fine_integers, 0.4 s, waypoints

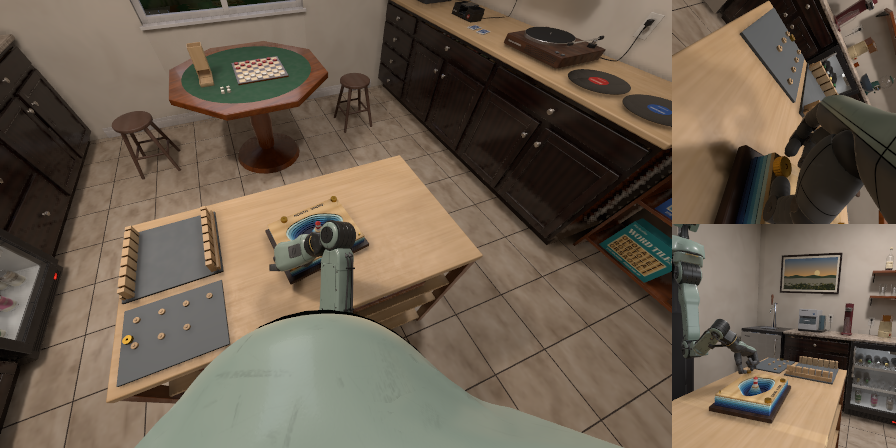R 497 71 65, 36 7 -93, -8 100 4, 17, tips 22 31 129, 23 82 131, 8 52 89, -13 49 79. Base. Camera 103 -11 796, 59 -9 -80, -15 -99 0
49700,7080,6457,-1075,27678,761,1665,2201,3119,12854,2271,8181,13091,774,5208,8949,-1321,4862,7923,0,0,0

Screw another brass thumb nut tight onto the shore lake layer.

49672,7193,6248,-3619,27508,1278,1742,2222,3109,12819,2255,8174,13082,774,5214,8967,-1324,4892,7895,3,-3,-3
